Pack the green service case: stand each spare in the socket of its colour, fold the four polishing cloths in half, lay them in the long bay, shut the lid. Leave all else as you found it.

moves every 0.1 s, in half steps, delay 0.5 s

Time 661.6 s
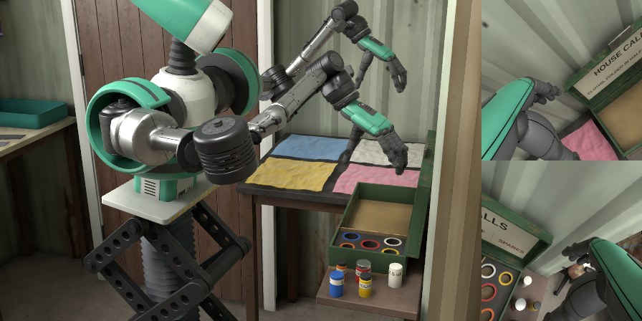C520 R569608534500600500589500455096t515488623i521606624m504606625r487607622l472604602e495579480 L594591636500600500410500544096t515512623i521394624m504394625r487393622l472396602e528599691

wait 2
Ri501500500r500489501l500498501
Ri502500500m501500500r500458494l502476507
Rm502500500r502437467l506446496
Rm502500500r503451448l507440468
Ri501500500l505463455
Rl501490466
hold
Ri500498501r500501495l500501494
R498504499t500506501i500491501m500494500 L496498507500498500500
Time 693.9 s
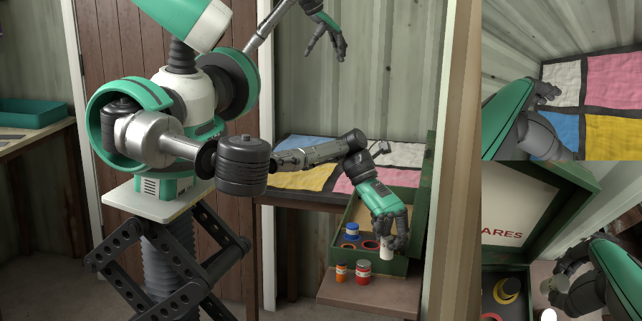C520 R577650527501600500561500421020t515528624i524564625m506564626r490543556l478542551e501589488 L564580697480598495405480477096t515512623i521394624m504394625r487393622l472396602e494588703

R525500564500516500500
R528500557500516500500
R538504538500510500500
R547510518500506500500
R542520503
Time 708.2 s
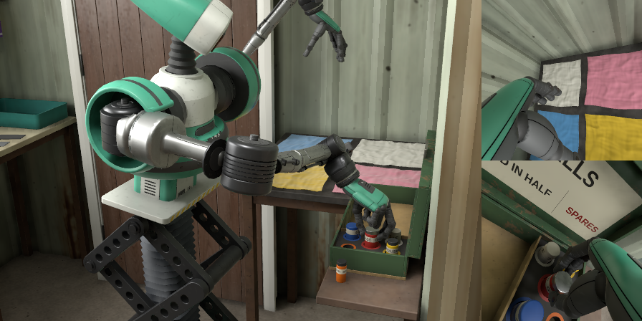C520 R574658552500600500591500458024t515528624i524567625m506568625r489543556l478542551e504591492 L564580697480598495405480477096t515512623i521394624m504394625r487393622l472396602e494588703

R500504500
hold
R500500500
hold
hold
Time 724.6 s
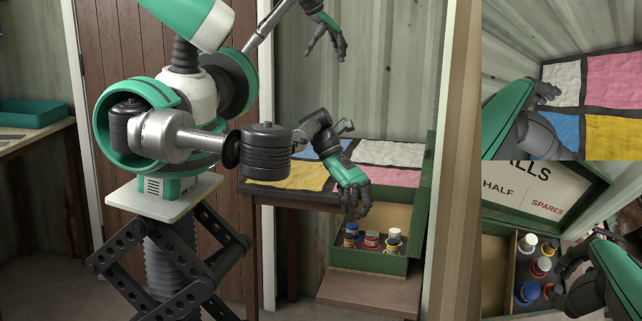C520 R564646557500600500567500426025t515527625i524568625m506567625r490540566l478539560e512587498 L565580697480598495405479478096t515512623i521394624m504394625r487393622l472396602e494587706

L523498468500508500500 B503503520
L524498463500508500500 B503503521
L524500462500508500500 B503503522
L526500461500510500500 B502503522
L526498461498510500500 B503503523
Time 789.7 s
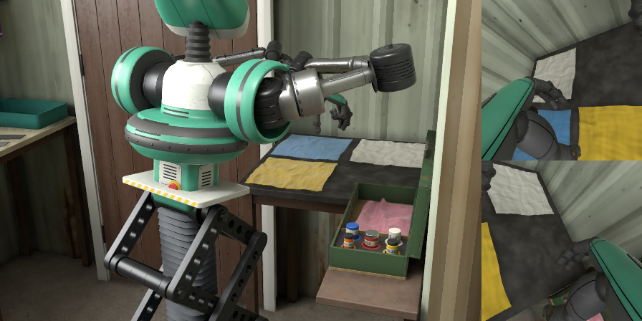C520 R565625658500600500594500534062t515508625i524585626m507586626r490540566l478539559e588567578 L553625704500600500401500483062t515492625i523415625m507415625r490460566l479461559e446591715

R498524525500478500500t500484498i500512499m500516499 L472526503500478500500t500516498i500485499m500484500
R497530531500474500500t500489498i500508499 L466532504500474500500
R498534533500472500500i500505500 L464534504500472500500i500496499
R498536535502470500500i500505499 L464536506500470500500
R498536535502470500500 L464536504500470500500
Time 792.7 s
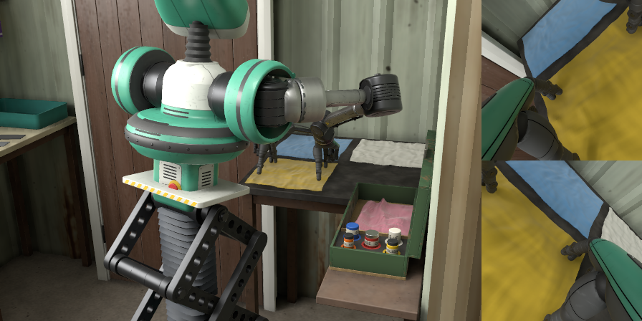C520 R564673692501600500525500597096t515488623i524606624m507606625r490540566l478539559e586588597 L519673708500600500457500410096t515512623i524394624m507394626r490460566l479461559e427610712

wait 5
R500502498 L500502500
R500504498 L500504500
R500506500 L500506500
R500506500 L500506500
R500506500 L500506498
R500506500 L500506498
R500506500m500501501 L500506500
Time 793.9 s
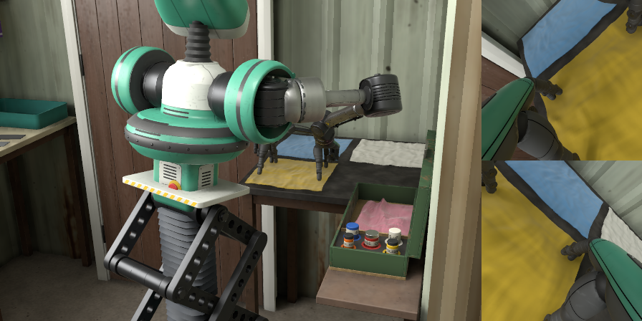C520 R564673692501600500525499597096t515488623i524606624m507606625r490540566l478539559e586588597 L519673708500600500457500410096t515512623i524394624m507394626r490460566l479461559e427610712

Lm500501500
hold
R500508500t501500500m500502500
L500506500
hold
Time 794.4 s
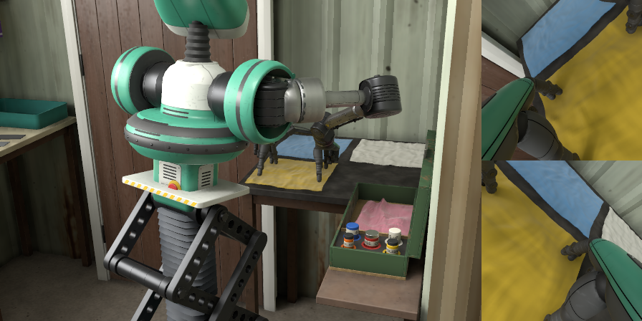C520 R564674692501600501525499597096t515488623i524606624m506606625r490540566l478539559e586589597 L519674708501600501457501410096t515512623i524394624m506393625r490460566l479461559e427611711

Rt501501500m500503500 Lt501499500
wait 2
Lm500502501
Rm500503500
Rt502502500
Rt502503500m500504500
Rt502504501
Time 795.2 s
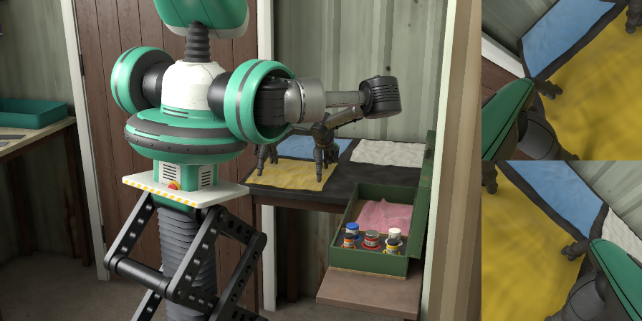C520 R564674692501600501525498597096t515487622i524606624m506605625r490540566l478539559e586589597 L519675708501600501457501410096t515513623i524394624m506393625r490460566l479461559e427611711

Rt501503501m501504500 Lt501498500
Rt500503501 Lm500503501
hold
Lt501498500
Lt501497501m501503501
Lt500496501
Rt499501500
hold
Rm501504499
Rt499502500 Lm501504501
hold
R500506502499500502500m501505500
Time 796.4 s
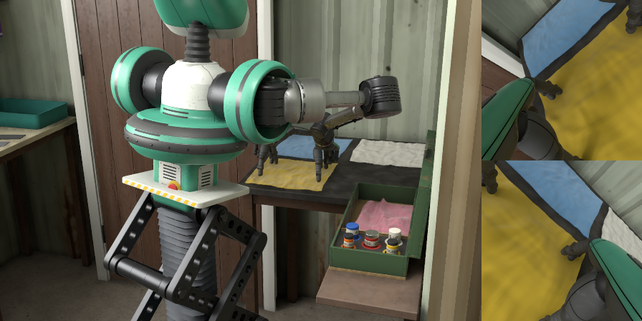C520 R564674692501600501525498597096t516491623i524606624m506606625r490540566l478539559e586589597 L519674708501600501457502410096t516510623i524394624m506393625r490460566l479461559e427611711

Rt499502501
Rm501504500 Lt499499500
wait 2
Rt499502501i500499501m501503500 Lt499498501i500502500m500504500
Rt499510502i500495501m500496500 Lt499488502i500509501m500506500
Rt499509501i500495501m500495500 Lt499489502m500505500
Rt500508501i500496500 Lt500491501i500507501m500506500
Rt500501500i500500499m500495500 Lt500498500i500506500m500506500
Ri500500499m500495500 Li500506500m500506500
R501506498i500501499m500494500 Lt500498501i500505500m500507501
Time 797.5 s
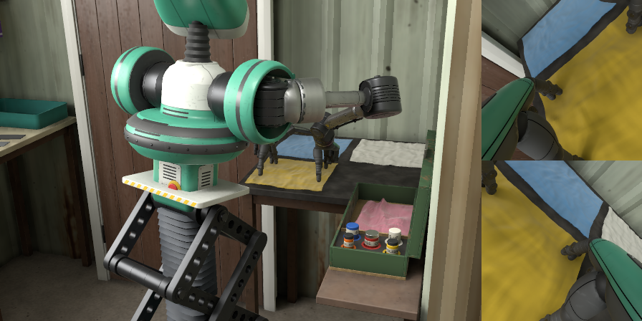C520 R564674692500600501526499597096t516491623i524606624m506607625r490540566l478539559e586589597 L519674708501600501457502410096t516508623i524395624m506394625r490460566l479461559e427611711

Rm500494501 Li500506500m500507501
Rm500494501 Li500506500m500507501
R501508498i500506498m500495500 Lt500498500i500506500
Li500506500
Rm500495500 Li500506500m500506500
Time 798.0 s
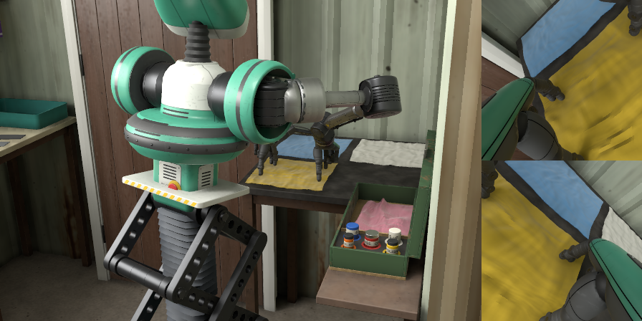C520 R564674692500600501525499597091t515494624i523598627m506602625r490540566l478539559e586589597 L519674708501600501457501410088t515505623i524407625m506397624r490460566l479461559e427611711

Rm500494500 Li500506500
Lt500498501m500506501
L498508499m500506501
Rm500494501 Li500505501
Li500505500
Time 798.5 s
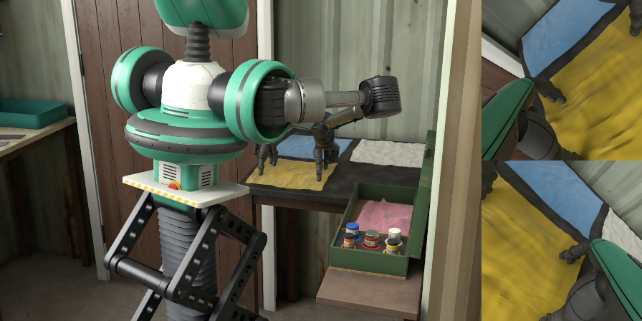C520 R564674692500600502525498597089t515493624i523598627m506597625r490540566l478539559e586589597 L519674708501600501457501410084t515506624i524414625m506400625r490460566l479461559e427611711

L498508499i500505500
Rm500495500 Lt500499500m500505500
Li500505500
L497506497i500505500
Rt500511502i500501500m500496500r500500499 Lm500505500
Rt500524502i500494501m500490499r500500497l501500498 Li500501499m500505500
Rt501537500i500487502m499483498 L498508499m500505500
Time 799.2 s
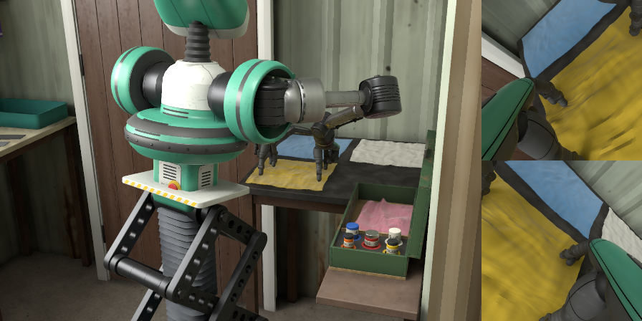C520 R564674692500600502525498597089t515493624i523600626m506594625r490540566l478539559e586589597 L519674708501600501457501410079t515506624i524420626m507404625r490460566l479461559e427611711

R501506498t502538498i500486502m499484498r500500497l501500497 Lm500505500
Rt502535496i500486501m500489499r500500497
R503508503t502529493i500486498m500490499r500500497l500500498
Rt502522492i499481496m500485498r500500497l500500498
R499506496t501514494i499481496m500486497r500500497l500501498 Li500500501m500505501
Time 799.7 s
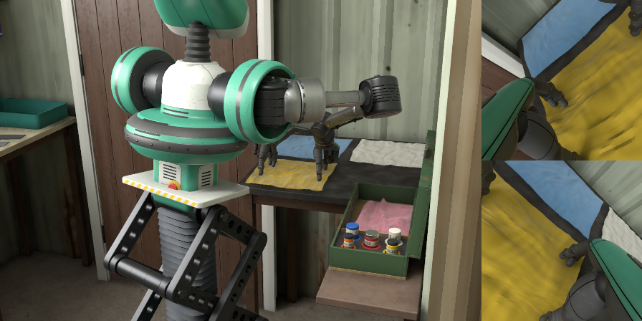C520 R564674692500600501525499597079t515498625i523597627m506588624r490540565l479539558e586589597 L519674708501600501457501410075t515505624i524421625m507409625r490460566l479461559e427611711

Rt501512496i499482496m500486497l500501498
R501506496t500508498i499486497m500489498r500501497l500501498 Lm500505500
Rt500507498i500490498m500491499l500501498
Rt500506498i500492498m500492499r499501498 L498506499t500496501i500501500m500501500
R500500500t497482509i502505503m500507505r499499509l500498508 L500500500500500500500t500482502i499508499m499507499r500500499l500500499
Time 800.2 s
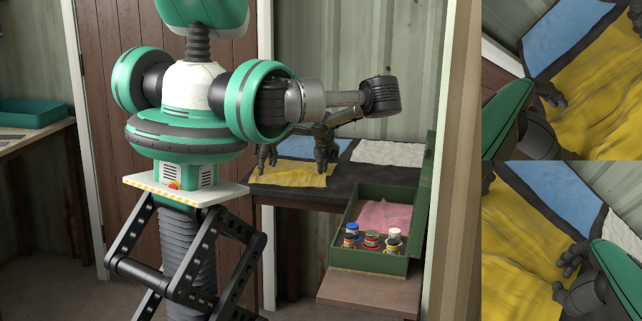C520 R564674693500600501525499597012t517544618i523577626m506565622r490540560l479540554e586588597 L519674708501600501457501410075t515506624i524421625m507411625r490460566l479461559e427611711

Rt497486509i501503503m500503505r500499509 Lt501469501i498514498m499513498r500500497l501500497
Rt497489506i501502502m500501503 Lt501463498i498516497m499516497
Rt499500501i501499501 Lt502468496i499513497m500513498r500500497l501499497
Rt499502501i500496501m500496501 Lt502471491i499517496m500518497r500500497l501500497
Lt501480492i499518497m500517497l500500498
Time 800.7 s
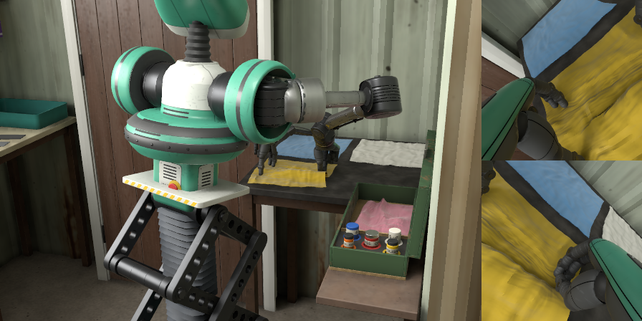C520 R564675692500600501525499597000t518552616i523561623m506552621r490541557l478541552e586589597 L519674708501600501457501410074t515506624i524422626m507412625r490460566l479461559e427611711

Rt499504500i500495500m500495500 Li499515497m500514497r500500497l500500498
Rt499506499i500493499m500499499 Lt501487494i498515496m500509498l500500498
Ri500493499 Lt501483493i497516496m500509499r500499497l500499498
Rt500497500i500499499m500504499 Lt501483493i496514496m499507499
R500502498t501485500i500507500m500511500 L500498498t499495498i498499500m500494502r500500501l500500501
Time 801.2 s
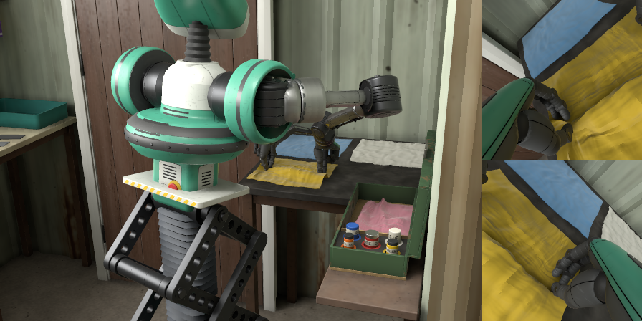C520 R564674692500600501525499597002t516541624i524561626m506554625r490540566l478539560e586588597 L519674708501600501457501410010t517464622i522444622m506433622r490460562l479461555e427611711

R500498500t502482499i500516500m500516500 L500496498t497517502i500474503m500479504l500501505
R500492500t501469498i499521499m500518500 L498492500t499532502i501458501m501466504r500501506
R498484500t500469497i499520499m500516500 L498484500i501467501
R498478499t499479499i500516500m500515500 L498480499499500502500t500520500i499479498m500481500l500500502
R497478497t499487502i501514501m500516501 L497480497i499492499r500500502
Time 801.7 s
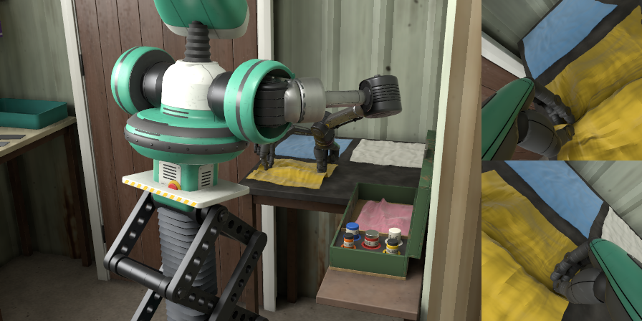C520 R564674692500600501525499597000t515545624i524555625m506555625r490540566l478539560e586588597 L519674708501600501457502410002t517466622i524452624m506447622r490459558l479460552e427611711

R499480496t499493502i501512501m500515500 L499480496r500500502l501500502
R499480496t500495501 L499480496
R497480497 L499480496
R497480495m500501500 L497480495
R499480494 L497480495
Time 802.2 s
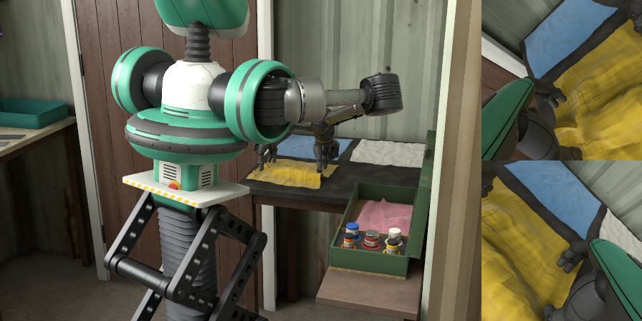C520 R564671692500600501525499597056t516508622i523581625m506579625r490540566l478539560e586587596 L519671708500600501457501410070t515496624i525411626m507412626r490460564l478461557e427610712

R499480494 L497480495
R499480496 L499480494
R497482497 L499480496
R497484497 L499484496
R499486496 L499486496
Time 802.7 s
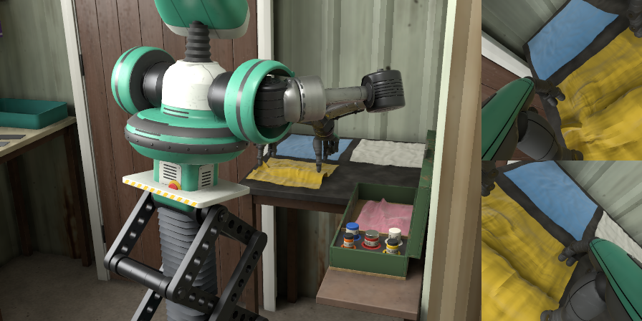C520 R563666691500600501525499597077t515501624i524593626m506593625r490540566l478539560e587584594 L518665707500600501457500410078t515500624i524407626m506407626r490460566l479461559e426608712

R501488496 L499490496
R500492498 L500494498
hold
L500498500
hold
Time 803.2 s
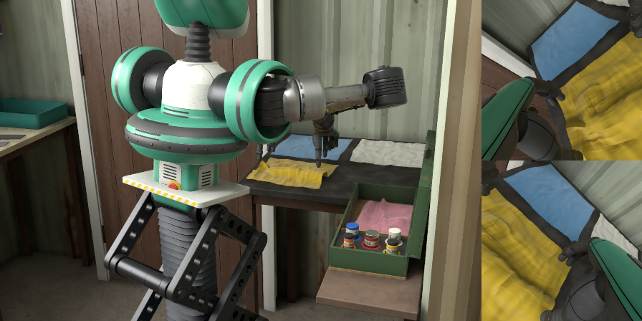C520 R563661690500600501525499597077t515500624i524593626m506593625r490540566l478539560e587582592 L518661706500600500457500410078t515500624i524407626m506407626r490460566l479461559e426607713

hold
R500504500498500500500t500498500i500503500m500502500 L500504500t500503500i500496500m500496500
R500508500t500492500i500508500m500508500 L500508502t500509500i500490500m500490500
R500514502t500488499i500512499m500513500 L501514504t500511499m500487500e500498500
R501518504m500510500 L503518503498500500500i500493498e502500500
R501522504498500500500 L503522505e502504500
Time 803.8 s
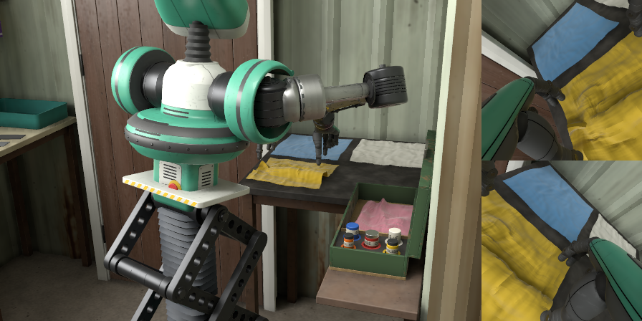C520 R563660689500600501525499597077t515500624i524593626m506593625r490540566l478539560e588581592 L518659706500600500457500410078t515500624i524407626m506407626r490460566l479461559e426607713

R501524504 L503526505498500500500
R499524504 L502526508498500500500
R499524506498500500500 L503524505
R501524504 L503524505498500500500
R501522504498500500500 L503524505
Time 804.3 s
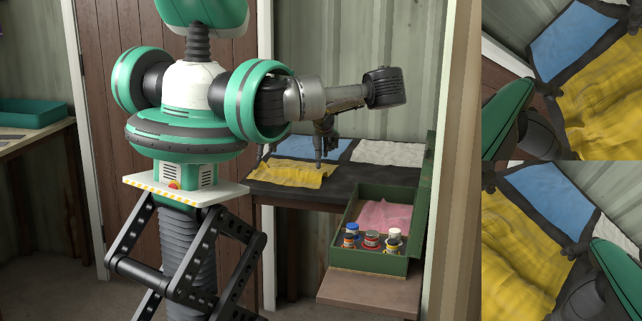C520 R563662690500600500525500597096t515489623i524605625m506605625r490540566l478539560e587582593 L518662706500600500457500410096t515511623i524398626m507394626r490460566l479461559e427607713

R501520504 L501522506
R501516504 L501518504
R500512502500500498500 L503512503
R498508500 L502508501498500500500
R500504500
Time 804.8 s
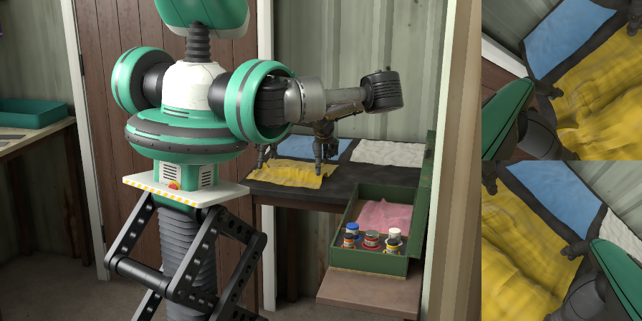C520 R563669691499600498525502597096t515488623i524606624m506606625r490540566l478539560e586585596 L519669708499600498457498410096t515512623i524398626m506393626r490460566l479461559e427609712

R500502500 L500500500
hold
hold
hold
R500500500 L500500500
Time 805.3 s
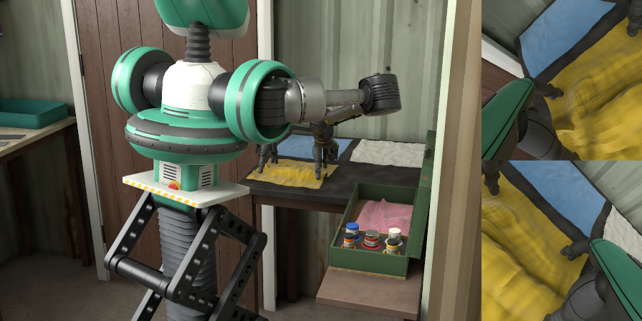C520 R563673692500600497525503597096t515488623i524606624m506606625r490540566l478539560e586587598 L520673709499600497457497410096t515512623i524398626m506393626r490460566l479461559e427611712

R500502500 L500502500
R500504500 L500504500
R500504500 L500504498
R500504500 L500506498
hold
Lm500501500
hold
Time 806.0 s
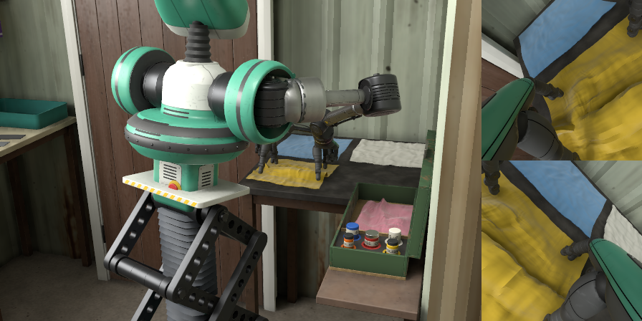C520 R563674692500600497525503597096t515488623i524606624m506606625r490540566l478539560e586588598 L520674709499600497457497410096t515512623i524398626m506393626r490460566l479461559e427611712

hold
Lm500502500
R500504498
R499504494 L497502497
R498502492m500501501 L496502493
R498502492 L496504493
R498504492 L496504493i500495498m500503501
R496504491m500497501 L496504491i500494498m500504501
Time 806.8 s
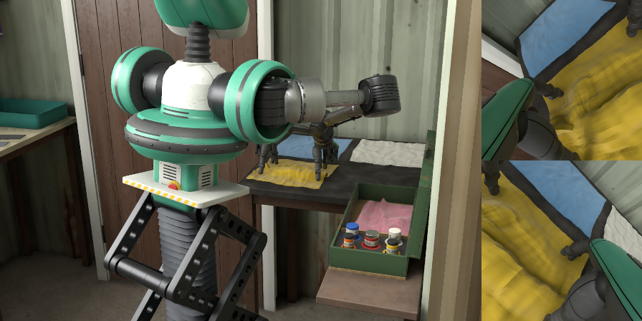C520 R563674692500600498525502597096t515488623i524606624m506606625r490540566l478539560e586588598 L520674709499600498457498410096t515512623i524398626m506393625r490460566l479461559e428611711

R496504491 L496502491i500494498
R498504490m500494501 L496502491m500506502
R498504490m500493501 L498504490i501500500m500507502
R495504489m500492501 L498504490i500502501m500508502
R495504489497500503500 L498504490m500509502
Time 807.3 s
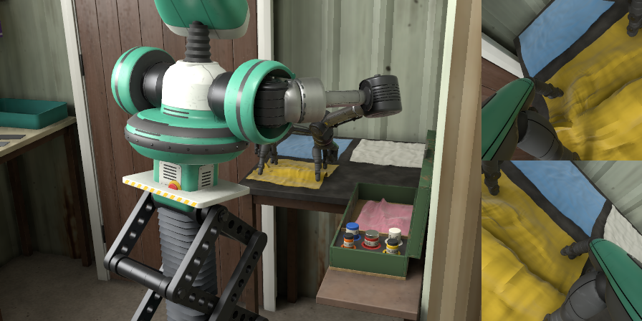C520 R563674691500600498525502597096t515488623i524606624m506610625r490540566l478539560e586588597 L519674708499600498456498410096t515512623i524398625m506391624r490460566l479461559e427611711

R495504489m501492501 L496504491m501510502
R498504490 L495504489m501511502
R498504490m501492501 L495504489m501511502
R497504488m500492501 L496502491m500512502
R495504489m500492501 L496504491
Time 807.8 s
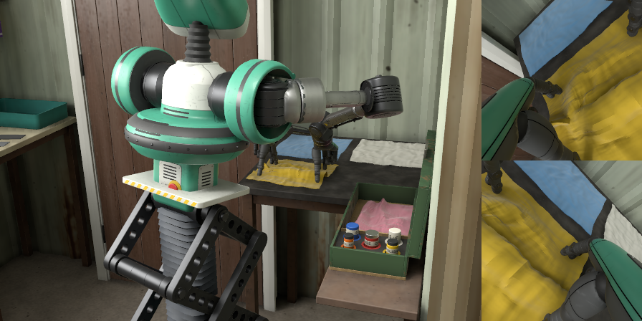C520 R562674689500600498525502597096t515488623i524606624m506609625r490540566l478539560e586588595 L519674706499600498457498410096t515512623i524393624m506389625r490460566l479461559e427612711

R495504489m500492501 L496504491
R497504488m500492502 L495504489
R498504490 L495504489
R498504490 L497504488
R496504491
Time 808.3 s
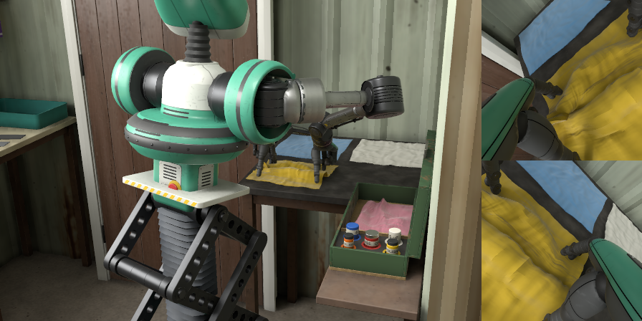C520 R561674687499600498525502597096t515488623i524606624m507608625r490540566l478539560e587588594 L518674704499600498457498410096t515512623i524395625m507392625r490460566l479461559e427612711

L499504494
R499506494 Lm500508501
hold
hold
R500504498 L498504499m500507501
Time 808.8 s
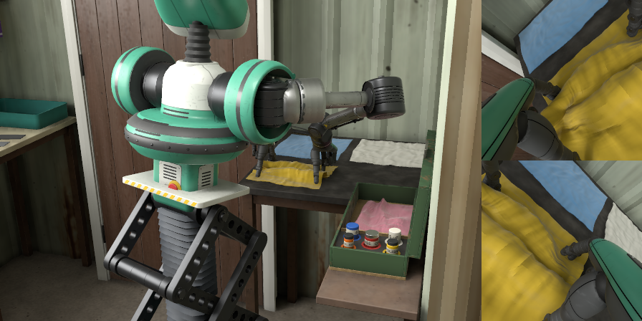C520 R561674686499600498525502597096t515488623i524606624m507606625r490540566l478539560e587588593 L517674703499600498457498410096t515512623i524395625m507394626r490460566l479461559e427612711

R502504500 L500504502m500506501
R503506503 L501504506
R503506505 L502504510
R503504505m499496501 L502504510m499503501
R503504505m499498501 L503504512m499501500
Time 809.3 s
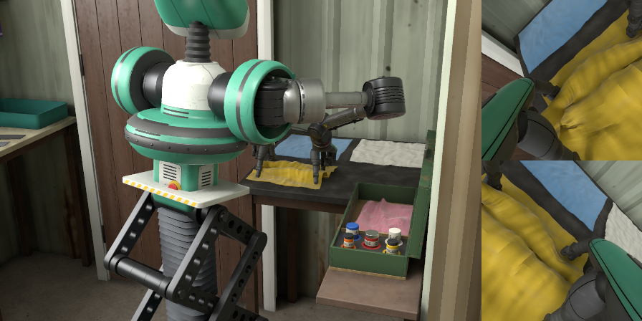C520 R561674685500600498525502597096t515488623i524606624m506606625r490540566l478539560e587588592 L517674702499600498456498410096t515512623i524395625m506395626r490460566l479461559e427612711

R504506507m499499501 L503504512m499498500
R504506509m499501500 L503504514m499496500
R504506509m499504500 L503504514m499493500
R506504509m499507500 L504504516m499491500
R507504511m499510500 L506504515m499490500
